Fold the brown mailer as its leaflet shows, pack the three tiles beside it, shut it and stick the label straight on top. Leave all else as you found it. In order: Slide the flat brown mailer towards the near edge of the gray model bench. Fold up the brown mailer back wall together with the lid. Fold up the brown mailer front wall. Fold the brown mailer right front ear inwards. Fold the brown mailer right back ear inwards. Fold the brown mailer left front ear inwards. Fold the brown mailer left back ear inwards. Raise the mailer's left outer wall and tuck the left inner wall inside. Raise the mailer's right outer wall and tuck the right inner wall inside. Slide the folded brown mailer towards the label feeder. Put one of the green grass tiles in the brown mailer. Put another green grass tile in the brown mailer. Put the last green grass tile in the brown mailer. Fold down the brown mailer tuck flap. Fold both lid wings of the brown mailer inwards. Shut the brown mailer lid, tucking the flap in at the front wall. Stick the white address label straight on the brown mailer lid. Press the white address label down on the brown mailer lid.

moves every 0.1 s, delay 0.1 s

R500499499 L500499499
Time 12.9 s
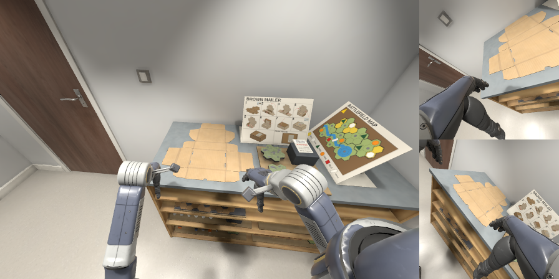C540 R533620322500600500475500597096t515488623i521606624m504606625r487607622l472604602e583625265 L443634341500600500525500403096t515512623i521394624m504394625r487393622l472396602e440631256 E486540

B501502496
B504506486
L499500499 B508512472
B511518459
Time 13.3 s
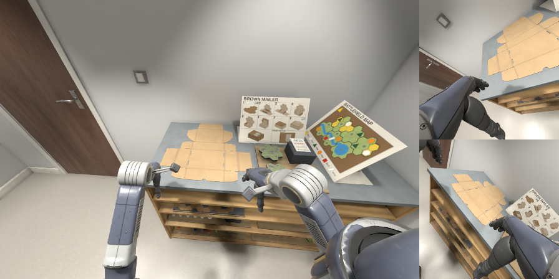C540 R533620322500600500475500597096t515488623i521606624m504606625r487607622l472604602e583624266 L442633341500600500525500403096t515512623i521394624m504394625r487393622l472396602e440631255 E486540

R497500499 B515523448
B518527439
B520530433
B521531429
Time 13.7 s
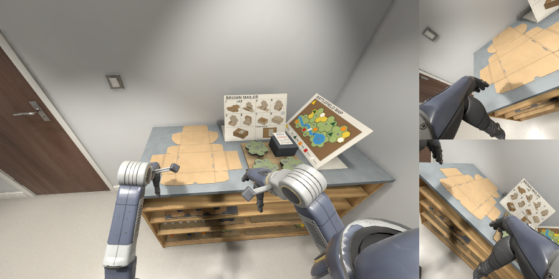C540 R533620322500600500475500597096t515488623i521606624m504606625r487607622l472604602e584625267 L442634341500600500525500403096t515512623i521394624m504394625r487393622l472396602e441631254 E486540

B521531427
B520530429
B519528434
B517525442
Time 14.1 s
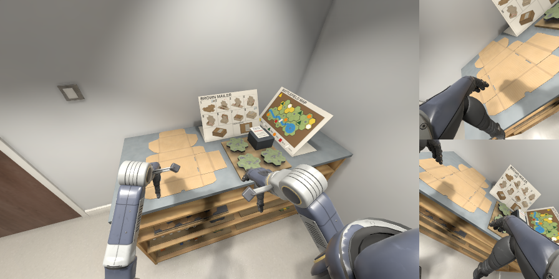C540 R533620322500600500475500597096t515488623i521606624m504606625r487607622l472604602e584625267 L443634341500600500525500403096t515512623i521394624m504394625r487393622l472396602e441631254 E486540

B514521451
B511516462
B507511475
B503505489
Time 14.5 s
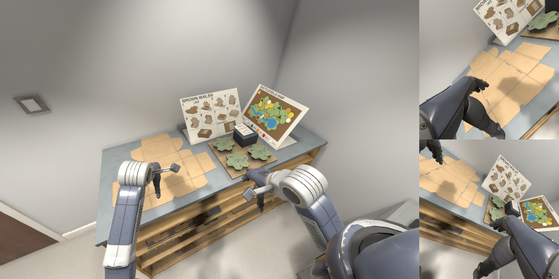C540 R533620322500600500475500597096t515488623i521606624m504606625r487607622l472604602e584625265 L443634341500600500525500403096t515512623i521394624m504394625r487393622l472396602e441631255 E486540

hold
hold
hold
hold
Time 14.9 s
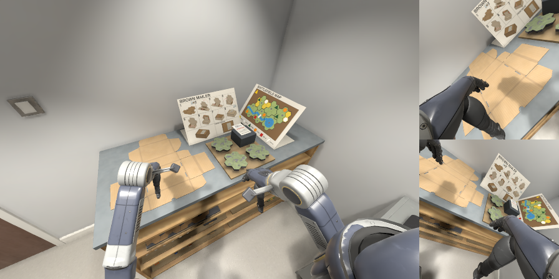C540 R533620322500600500475500597096t515488623i521606624m504606625r487607622l472604602e583625265 L443634341500600500525500403096t515512623i521394624m504394625r487393622l472396602e440631256 E486540

hold
hold
hold
hold
E505503
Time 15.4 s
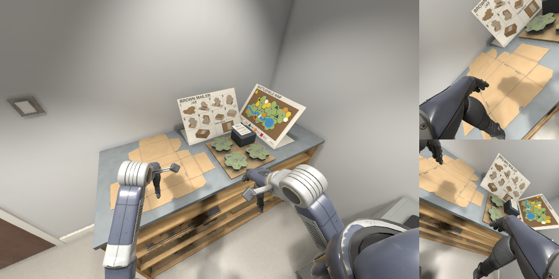C540 R533620322500600500475500597096t515488623i521606624m504606625r487607622l472604602e583625265 L443634341500600500525500403096t515512623i521394624m504394625r487393622l472396602e440631256 E486540

E524516
E550533
E567544
E563541
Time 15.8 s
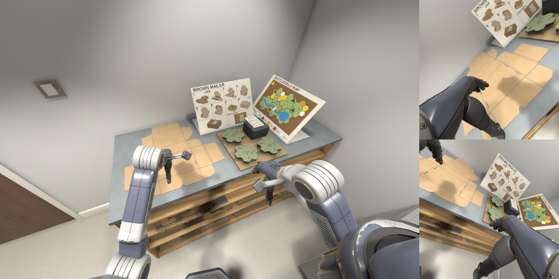C545 R544618317500600500488500599096t515488623i521606624m504606625r487607622l472604602e587623255 L457632348500600500513500401096t515512623i521394624m504394625r487393622l472396602e444630264 E493545

hold
hold
hold
hold
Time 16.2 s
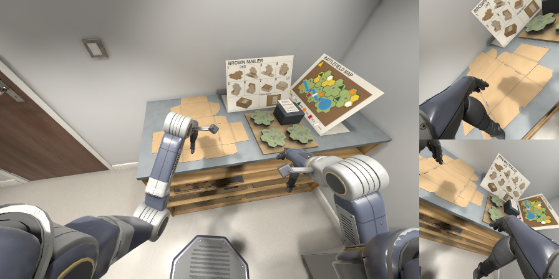C551 R559616309500600500505500600096t515488623i521606624m504606625r487607622l472604602e590621240 L479630354500600500495500400096t515512623i521394624m504394625r487393622l472396602e451627274 E503551

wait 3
Lt501500500i500499500
Lt524485503i501491496m500495499r500499500
Lt552455494i502480490m500483497r499490497l499497498
Lt559426475i505465475m500470490r498479491l496495496
Lt531410456i505468474m500462481r496475486l491488490
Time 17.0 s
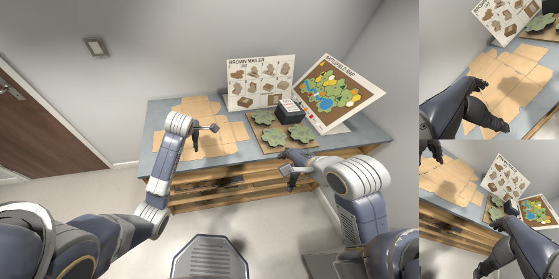C551 R559616309500600500506500600096t515488623i521606624m504606625r487607622l472604602e590621239 L479630355500600500495500400095t539499625i522388622m504388625r487391621l472395602e451627274 E503551

Lt496424457i504481482m500475486r496474481l489482483
Lt480454472m500486489
Lt482480489i501496495m501493493r499489490l496491490
Lt490494498r499495495l498497496
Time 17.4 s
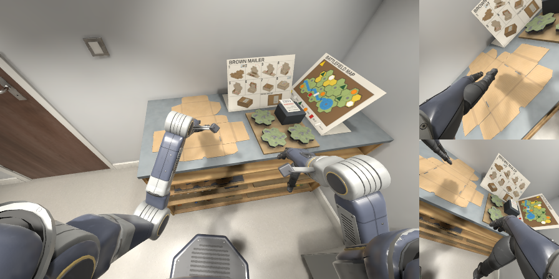C551 R559616309500600500506500600096t515488623i521606624m504606625r487607622l472604602e590621239 L479630355500600500495500400032t567404578i526360601m504352608r483360602l462381590e451627274 E503551

Rt502501500i500501500 Lt494497500l499498497
Rt524515503i501509496m500505499r500501500 Lt496498499i500497496
Rt552545494i502520490m500517497r499510496l499503498
Rt558574475i505535475m500530490r498521491l496505496
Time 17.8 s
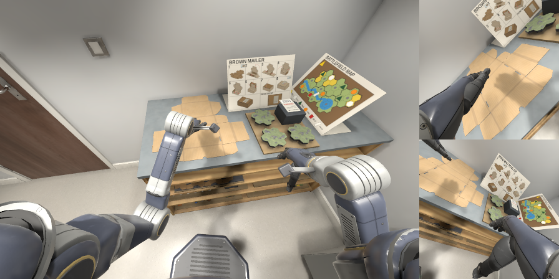C551 R559616309500600500506500600096t520491624i521606624m504607625r487607622l472604602e590621239 L479630355500600500495500400028t556397576i527360601m505347602r482355598l461380589e451627274 E503551

Rt531590456i505532474m500538481r496526486l491512490
Rt495576457i504519482m501529481r496526482l489518483
Rm501515488
Rt482519490i501504495m500506493r498511489l496509490
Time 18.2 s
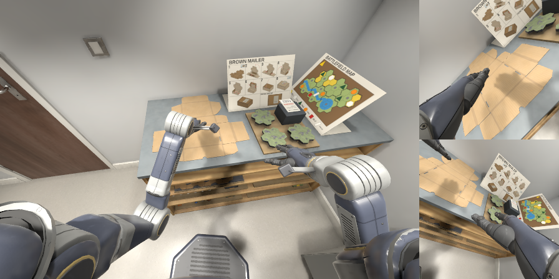C551 R559616309500600500506500600045t577583586i526639602m504647609r484634608l465613596e590621239 L479630355500600500495500400028t555396574i526360601m505347602r482355597l461380588e451627274 E503551

Rt489507498m500503497l498503496
R498501505500499500500l499502497 L493497497498501500500
R495507522501495500500t496502499i500503496r500501499 L475489491492505501500
R493512538501492500500t500500499 L458482485487508502500
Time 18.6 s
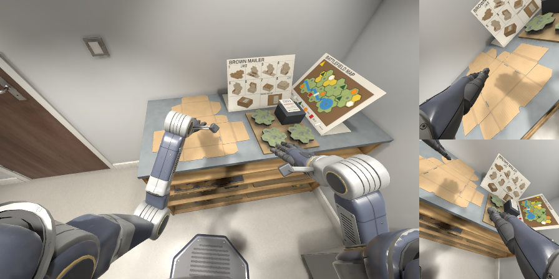C551 R559616310500600500505500600029t557603576i527640601m504653602r482645597l461620589e590620240 L478629354500600498494498400028t555396574i526359601m505347602r482355597l461379588e451627275 E503551

R492514545501491500500t500501499 L452480484484510502500
R492512541501491500500 L458479488486509501500e483486528
R495507525502494500500 L476481496494507500500e463486524
R497503511502497500500 L488489498497504501500e444486515
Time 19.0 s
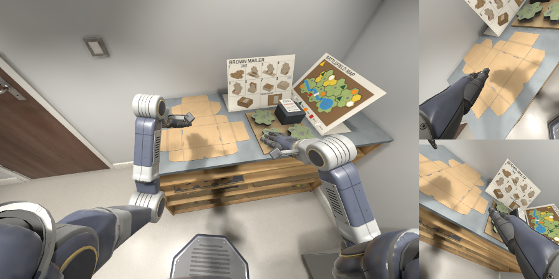C552 R556622327500600500492500600028t556604575i526640601m504653602r482645597l461620588e593618249 L460621347496598479481478404028t555396574i526359601m505347602r482355597l461379588e446622284 E503551

R498501506 L489500491495501501500e444486507
R498501506501499500500 L488503490494500501500e465490502
R499502507500498500500 L490500495496501500500e485494502
R499502507500498500500 L493496498497502500500e490494504
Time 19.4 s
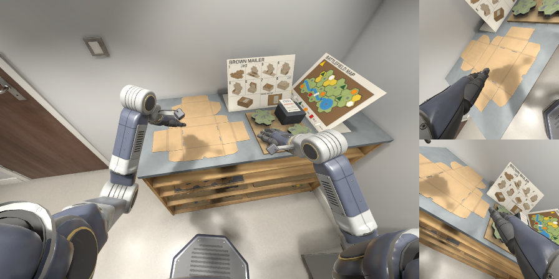C551 R555623332499600502489498599028t556604574i526640601m504653602r482645597l461620588e594617252 L455619345494596473478472407028t555396574i526359601m505347602r482355597l461379588e426617288 E503551

R499502507 L493496497497502500500e486492504
R499502507501499500500 L492496497498502500500e482491503
R498502506501498500500 L491496497498501500500e482490502
R498501506 L492496496497501500500e483489503
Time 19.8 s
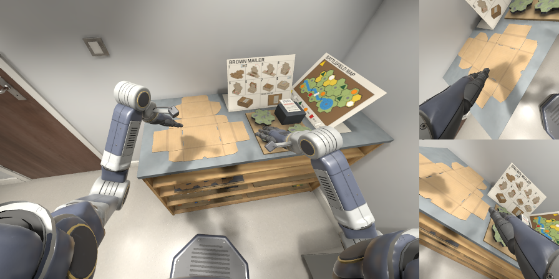C552 R555624336499600502486498599028t556604574i526640601m504653602r482645597l461620588e594616254 L451618344493595469476468409028t555396574i526359601m505347602r482355597l461379588e419614289 E503551

R499502506500498500500 L492496496497502500500e484490502
R497505516500496501500 L484493495495504501500e473481503
R495509531501493500500 L469488492490507502500e455464503
R492513541502491500500 L462492495490507501500e452461497
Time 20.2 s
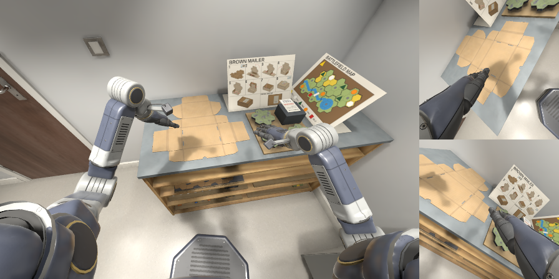C551 R554626341499600502482498598028t556604574i526640601m504653602r482645597l461620588e595615257 L446615342491593464472462412028t555396574i526359601m505347602r482355597l461379588e410608290 E503551

R492515544502491500500 L466502505497504499500e464473489
R492515544501491500500 L475514517505501498500e477488484
R493515544502491501500 L483525528512498497500e489504483
R494516544502490501500 L487532534516497496500e500517483
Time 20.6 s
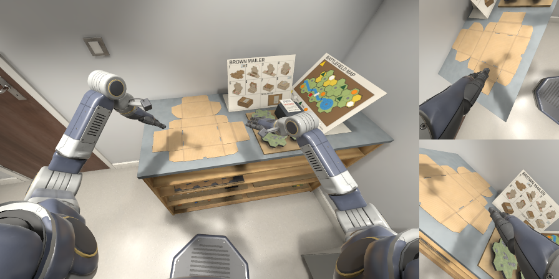C552 R551633360499600502469497595028t556604574i526640601m504653602r482645597l461620588e595610270 L432617345488591459467458416028t555396574i526359601m505347602r482355597l461379588e394596286 E503551

R494516543502490500500 L488534535517497496500e506522483
R493515544502491500500 L488534535517496496500e509522485
R493516544502491500500 L489534536517496496500e512521487
R493515542502491501500 L489533534517497496500e513519489
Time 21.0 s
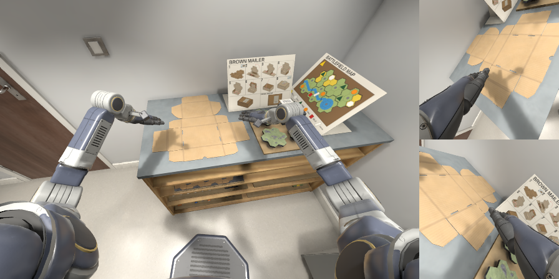C552 R547640380498600503455496589028t556604574i526640601m504653602r482645597l461620588e590602284 L426631361496598481469481407028t555396574i526359601m505347602r482355597l461379588e395604279 E503551

R494514539502492501500 L490531531516497497500
R495512533502493500500 L491527527513497497500
R497506518 L496515515508499498500
L500504504l499497497
